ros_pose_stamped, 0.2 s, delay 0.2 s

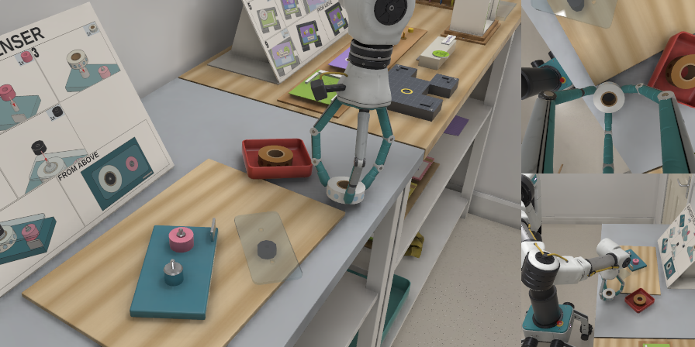R 417 -197 31, -1 14 -99, 55 -83 -12, 54, tips 0 -32 199, 30 18 199, -29 18 199. Camera 73 537 592, 47 -68 -56, -81 -58 2
pose: {position: {x: 0.4174, y: -0.1970, z: 0.0310}, orientation: {x: -0.956, y: -0.287, z: -0.016, w: 0.066}}
gripper: {position: 0.0545}
thumb: {thumb_x: 0.0000, thumb_y: -0.0320, thumb_z: 0.1991}
index: {index_x: 0.0299, index_y: 0.0175, index_z: 0.1993}
middle: {middle_x: -0.0294, middle_y: 0.0176, middle_z: 0.1994}

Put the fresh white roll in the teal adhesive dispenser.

pose: {position: {x: 0.4291, y: -0.1505, z: 0.0899}, orientation: {x: -0.957, y: -0.287, z: -0.010, w: 0.042}}
gripper: {position: 0.0395}
thumb: {thumb_x: 0.0000, thumb_y: -0.0215, thumb_z: 0.1968}
index: {index_x: 0.0159, index_y: 0.0095, index_z: 0.1963}
middle: {middle_x: -0.0160, middle_y: 0.0088, middle_z: 0.1963}
